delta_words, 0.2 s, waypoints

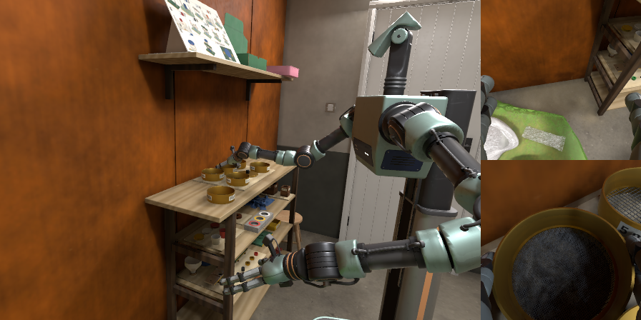R -67 408 1578, -43 58 69, 85 0 52, 123, tips 0 -72 147, 12 69 147, -12 69 147. L 31 451 632, -66 53 54, 65 3 76, 126, tips 0 75 145, 12 -74 147, -12 -74 147. Base. Camera 449, 1 22 97, 100 -4 0

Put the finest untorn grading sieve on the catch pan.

R up 4 close 16t500512504i500488502m500487502 L right 0 tipaway 0 B500500500
